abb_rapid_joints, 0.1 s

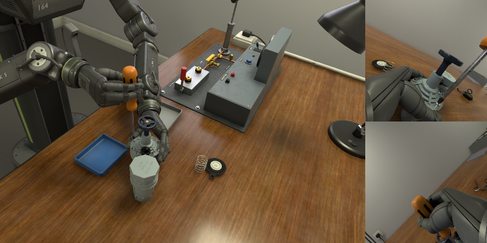R joints 13 39 -14 126 -1 -45 126, 572 -214 247, 75 66 -9, 67 -75 4, 10, tips 14 29 103, 20 51 104, 6 51 104, -9 36 48, -18 35 43. L joints 50 -3 -70 57 -1 -12 126, 601 -223 70, 8 -95 -31, -100 -8 -1, 71, tips 12 1 104, 18 -87 105, 3 -79 107, -11 -78 103, -23 -77 90. Torso joints 638. Camera 840 -581 566, -29 69 -67, 87 49 12
T_ROB_R: MoveAbsJ [12.7,38.7,-14.1,125.6,-1.2,-44.7,125.8], vmax, fine, tool0;
T_ROB_R: g_MoveTo 9.6;
T_ROB_R: Set_thumb [13.9,28.7,103.5];
T_ROB_R: Set_index [19.9,51.1,104.3];
T_ROB_R: Set_middle [5.9,50.7,104.1];
T_ROB_R: Set_ring [-8.9,36.4,47.6];
T_ROB_R: Set_little [-18.2,35.0,42.5];
T_ROB_L: MoveAbsJ [49.8,-3.1,-70.2,57.4,-1.1,-11.7,126.3], vmax, fine, tool0;
T_ROB_L: g_MoveTo 71.1;
T_ROB_L: Set_thumb [11.7,1.0,104.5];
T_ROB_L: Set_index [17.9,-86.7,104.9];
T_ROB_L: Set_middle [3.0,-78.6,106.7];
T_ROB_L: Set_ring [-10.9,-77.8,102.7];
T_ROB_L: Set_little [-23.0,-77.4,90.3];
Set_torso [637.5];

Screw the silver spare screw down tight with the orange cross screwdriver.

T_ROB_R: MoveAbsJ [13.7,24.7,-16.0,126.6,-21.4,-59.0,127.1], vmax, fine, tool0;
T_ROB_R: g_MoveTo 0.0;
T_ROB_R: Set_thumb [13.9,48.6,95.5];
T_ROB_R: Set_index [18.2,41.8,101.4];
T_ROB_R: Set_middle [5.0,42.0,100.1];
T_ROB_R: Set_ring [-9.0,36.2,47.3];
T_ROB_R: Set_little [-17.9,35.0,42.4];
T_ROB_L: MoveAbsJ [50.1,-3.1,-70.6,57.2,-0.4,-11.9,126.5], vmax, fine, tool0;
T_ROB_L: g_MoveTo 55.8;
T_ROB_L: Set_thumb [13.6,-18.8,105.5];
T_ROB_L: Set_index [16.3,-78.4,107.0];
T_ROB_L: Set_middle [2.7,-64.8,104.4];
T_ROB_L: Set_ring [-9.7,-76.0,102.9];
T_ROB_L: Set_little [-23.0,-77.5,90.3];
